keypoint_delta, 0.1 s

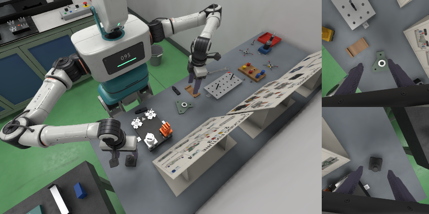R -169 696 207, 0 100 0, -100 0 3, 73. L 162 660 574, 0 100 -1, 20 -1 -98, 73. Base. Camera 1630, -2 83 55, 100 2 0

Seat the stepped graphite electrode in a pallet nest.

R500500500500500500500500500 L522505553487501501512499504 B500500500
